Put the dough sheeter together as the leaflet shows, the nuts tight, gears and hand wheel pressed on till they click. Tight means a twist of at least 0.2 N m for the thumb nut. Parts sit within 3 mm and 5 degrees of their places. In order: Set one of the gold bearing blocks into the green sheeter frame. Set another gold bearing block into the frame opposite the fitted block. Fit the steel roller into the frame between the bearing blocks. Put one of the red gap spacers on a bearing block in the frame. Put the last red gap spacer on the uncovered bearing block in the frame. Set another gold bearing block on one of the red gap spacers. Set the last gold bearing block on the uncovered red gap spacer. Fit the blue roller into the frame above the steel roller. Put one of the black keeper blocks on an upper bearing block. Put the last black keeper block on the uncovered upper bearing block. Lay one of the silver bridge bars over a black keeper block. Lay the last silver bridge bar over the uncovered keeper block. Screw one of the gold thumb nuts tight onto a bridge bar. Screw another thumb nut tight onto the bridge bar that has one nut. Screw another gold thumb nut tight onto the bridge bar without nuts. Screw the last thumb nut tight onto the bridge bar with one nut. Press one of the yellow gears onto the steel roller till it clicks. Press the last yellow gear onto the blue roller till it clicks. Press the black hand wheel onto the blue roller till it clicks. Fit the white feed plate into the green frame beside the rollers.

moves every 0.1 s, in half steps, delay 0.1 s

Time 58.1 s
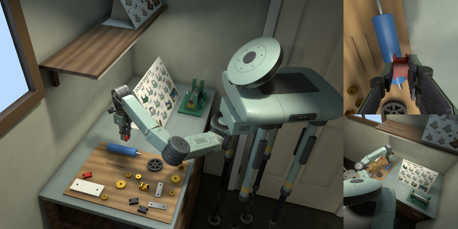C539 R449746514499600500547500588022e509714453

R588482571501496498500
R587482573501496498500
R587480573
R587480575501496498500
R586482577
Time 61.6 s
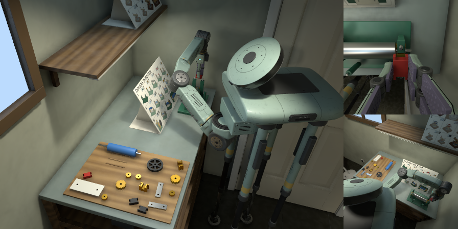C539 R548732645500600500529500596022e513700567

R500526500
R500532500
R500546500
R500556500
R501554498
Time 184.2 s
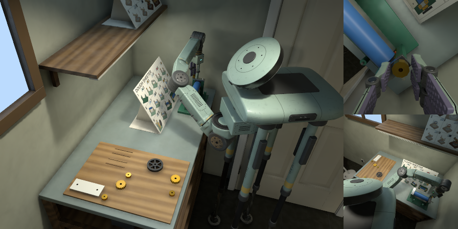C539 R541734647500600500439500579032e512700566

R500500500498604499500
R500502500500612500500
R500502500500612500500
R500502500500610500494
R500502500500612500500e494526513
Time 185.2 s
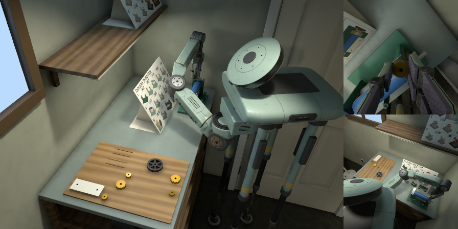C539 R541734647500600500592500540024e510709570

R500502500500612500500
R500502500500610500500
R500502500500612500500e499506504
R500502500500612500500e499492496
R499502502500612500500
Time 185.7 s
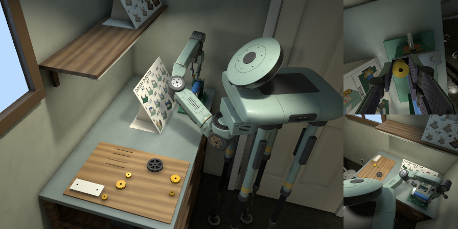C539 R541734647500600500582500442024e510710571

R499502502500612500500
R499502502500610500500e501496498
R500502500500612500500
R500502500500612500500
R500502500500610500500e499504502
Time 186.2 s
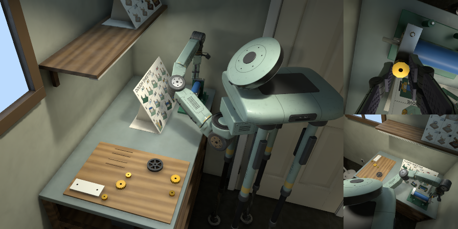C539 R541734647500600500492500400024e510710571

R499502502500612500500e501492496
R499502502500612500500
R500502500500610500500
R500502500500610500500
R500502500500610500500e501496498
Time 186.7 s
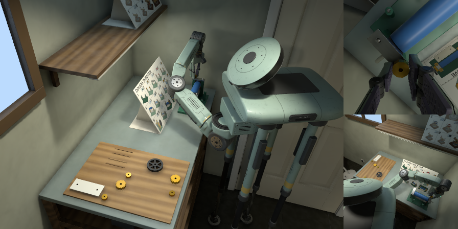C539 R541734647500600500411500454024e510711571

R500502500500604500500
R500502500500566500500
R500502500500526500500
hold
hold
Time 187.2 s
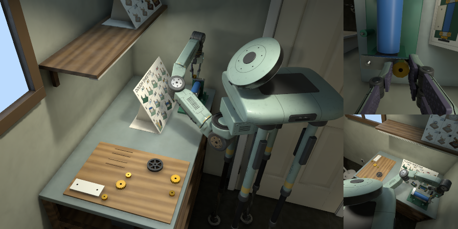C539 R541734647500600500403500522024e510711571

R500502500500454500510
R500502500500408500508
R500500500500388500500
R500498500500390500500
R499498502500390500500
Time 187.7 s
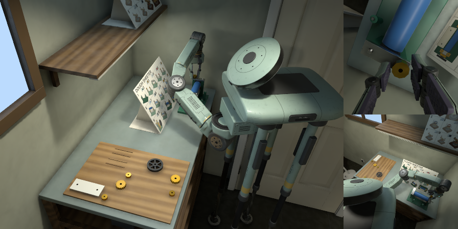C539 R541734647500600500405500470032e510709570

R500500500500388500500
R500500500500388500500e504474487
R500500500500386500500
R500498500500388500500
R500500500500390500500
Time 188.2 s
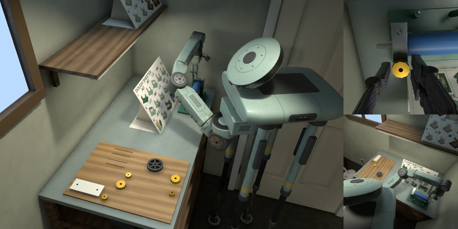C539 R541734647500600500476500403032e511703567

R500500500500390500500e502490494
R500500500500390500500e499498497
R500500500500390500500e499498497
R498500499500390500500e498502499
R500500500500390500500
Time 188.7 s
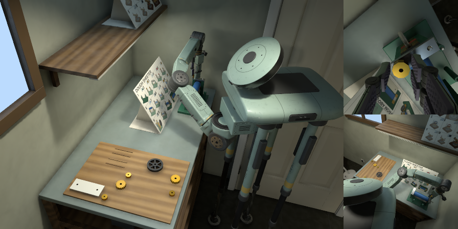C539 R541734647500600500570499429032e512700566

R500500500500388500500e499504502
R500498500499388502500
R500500500500388500500e497504501
R500500500500386500500e497504501
R500502500500388500500
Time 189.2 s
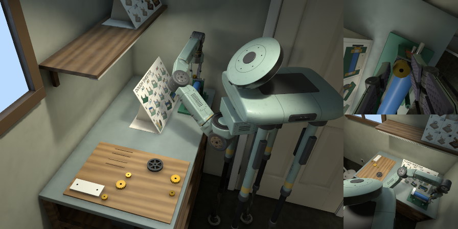C539 R541734647500600500597500522032e512700566

R500500500499388502500e501500498
R501498498500390500500
R500502500500390500500e497504501
R500500500500388500500e499504502
R502500501500390500500e502500501
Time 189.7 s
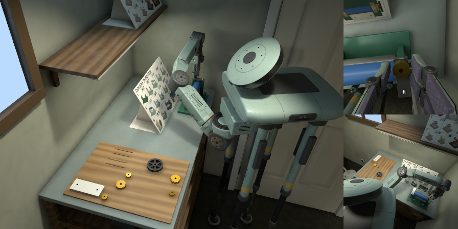C539 R541734647500600500521500598032e512700566

R500500500500388500500e499502502
R500500500500388500500
R500500500500404500482
R500498500500478500500
R500500500500562500500
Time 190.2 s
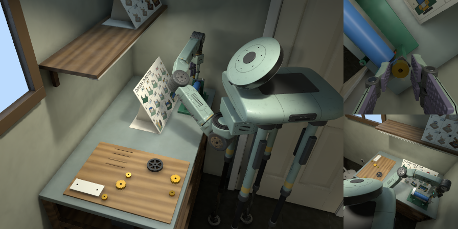C539 R541734647500600500436500577029e513698565

R500502500500604500500e491528514
R500502500500612500500
R500502500500612500500
R500502500500614500500
R500502500500610500500
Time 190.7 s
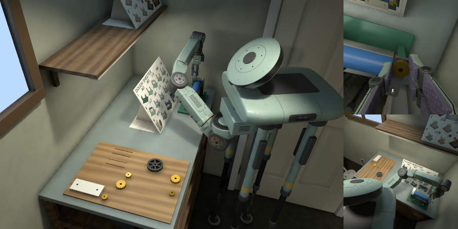C539 R541734647500600500514500599024e511704567

R500502500500612500500
R500502500500610500500
R500502500500610500500
R500502500500612500500e497522514
R500502500500612500500
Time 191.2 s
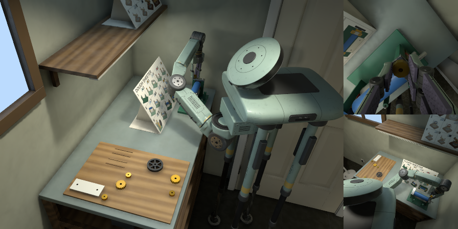C539 R541734647500600500591500541024e510708570

R500502500500612500500e500498500
R498502499500612500500
R498502499500608500500
R500502500500610500500e501496498
R500502500500610500500
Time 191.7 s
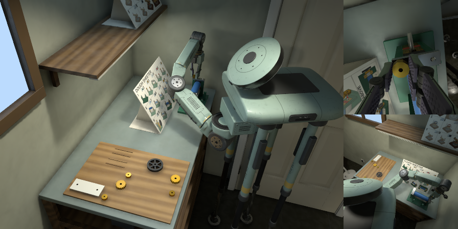C539 R541734647500600500582500443024e510710571

R499502502500610500500
R499502502500612500500e499506504
R499502502500612500500e501492496
R500502500500610500500
R500502500500608500500
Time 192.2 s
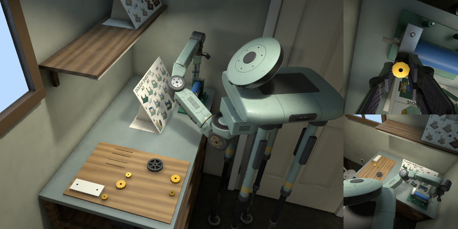C539 R541734647500600500493500400024e510710571

R500502500500610500500e500496500
R499502502500612500500
R499502502500612500500
R500502500500612500500
R500502500500612500500
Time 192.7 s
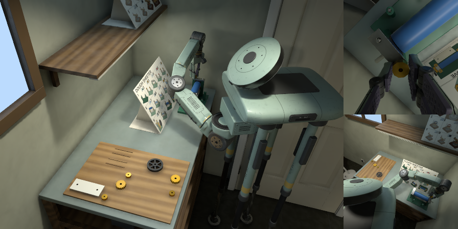C539 R541734647500600500412500452024e510711571

R500502500500606500500
R500502500500566500500
R500502500500526500500
hold
hold
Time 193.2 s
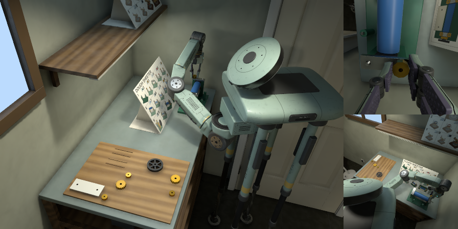C539 R541734647500600500402500521024e510713572

R500502500500454500510
R500502500500408500508
R500500500500390500500
R499498502500390500500
R499498502500390500500
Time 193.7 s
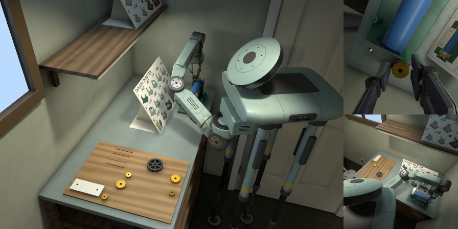C539 R541734647500600500405500469032e510711571

R500500500500390500500
R500500500500390500500
R500500500500390500500
R500500500500390500500
R500500500502388501500
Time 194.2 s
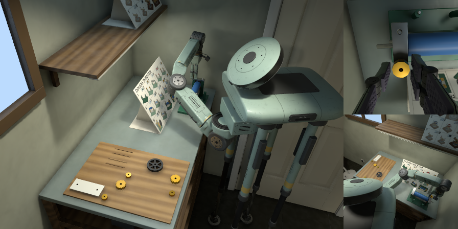C539 R541734647500600499476499403032e510706569

R500500500500388500500
R500498500500388500500
R500500500500390500500
R500500500500388500500e503488492
R498500499500388500500e499498497
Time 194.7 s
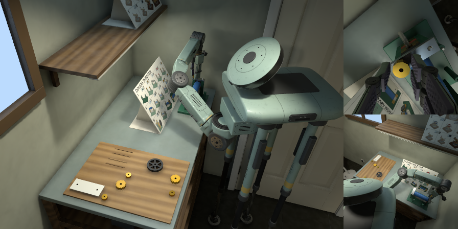C539 R541734647500600500571500429032e512701566

R498500499500388500500
R501500498500388500500e498504499
R500498500500390500500
R500500500500390500500e500502500
R500500500499388502500e500500500
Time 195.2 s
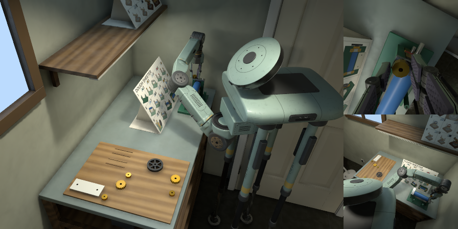C539 R541734647500600500597500524032e512700566

R502502501500388500500e500498500
R500500500500390500500e499502502
R500500500500390500500
R500500500500390500500e499504502
R500498500500388500500
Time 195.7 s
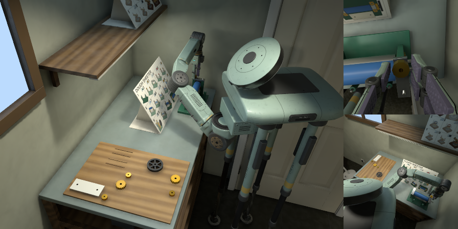C539 R541734647500600500530500595032e512700566

R500500500500402500483e501494498
R500500500500478500500
R500502500500564500500
R499502502500604500500
R499502502500614500500
